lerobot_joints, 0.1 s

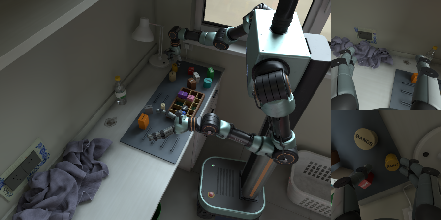R joints 27 31 54 27 -86 25, 515 -511 101, 0 0 -100, 74 -68 0, 61, tips 0 -39 146, 12 38 147, -12 38 147. L joints -29 6 138 -3 -30 98, 482 246 354, 98 0 -19, 0 -100 0, 126, tips 0 75 145, 12 -74 147, -12 -74 147. Torso joints 851. Base. Camera 302 916 1210, 13 -66 -74, -98 -18 -1
{"right_j1.pos": 26.8, "right_j2.pos": 31.0, "right_j3.pos": 54.3, "right_j4.pos": 27.4, "right_j5.pos": -85.6, "right_j6.pos": 25.0, "right_grip.pos": 48, "right_thumb_x.pos": 0.0, "right_thumb_y.pos": -39.4, "right_thumb_z.pos": 145.5, "right_index_x.pos": 11.5, "right_index_y.pos": 38.2, "right_index_z.pos": 146.7, "right_middle_x.pos": -11.5, "right_middle_y.pos": 38.4, "right_middle_z.pos": 146.5, "left_j1.pos": -28.8, "left_j2.pos": 5.6, "left_j3.pos": 137.8, "left_j4.pos": -3.1, "left_j5.pos": -30.1, "left_j6.pos": 98.1, "left_grip.pos": 100, "left_thumb_x.pos": 0.0, "left_thumb_y.pos": 75.1, "left_thumb_z.pos": 145.4, "left_index_x.pos": 11.5, "left_index_y.pos": -74.1, "left_index_z.pos": 146.5, "left_middle_x.pos": -11.5, "left_middle_y.pos": -74.1, "left_middle_z.pos": 146.5, "t1.pos": 851.0, "forward.pos": 0.0, "left.pos": 0.0, "turn_left.pos": 0.0}

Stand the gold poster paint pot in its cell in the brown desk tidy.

{"right_j1.pos": 30.8, "right_j2.pos": 30.9, "right_j3.pos": 45.3, "right_j4.pos": 26.4, "right_j5.pos": -80.8, "right_j6.pos": 22.9, "right_grip.pos": 48, "right_thumb_x.pos": 0.0, "right_thumb_y.pos": -39.3, "right_thumb_z.pos": 145.4, "right_index_x.pos": 11.5, "right_index_y.pos": 38.5, "right_index_z.pos": 146.7, "right_middle_x.pos": -11.5, "right_middle_y.pos": 38.7, "right_middle_z.pos": 146.5, "left_j1.pos": -28.9, "left_j2.pos": 5.7, "left_j3.pos": 137.9, "left_j4.pos": -3.1, "left_j5.pos": -30.0, "left_j6.pos": 98.2, "left_grip.pos": 100, "left_thumb_x.pos": 0.0, "left_thumb_y.pos": 75.2, "left_thumb_z.pos": 145.4, "left_index_x.pos": 11.5, "left_index_y.pos": -74.1, "left_index_z.pos": 146.5, "left_middle_x.pos": -11.5, "left_middle_y.pos": -74.1, "left_middle_z.pos": 146.5, "t1.pos": 850.9, "forward.pos": 0.0, "left.pos": 0.0, "turn_left.pos": 0.0}
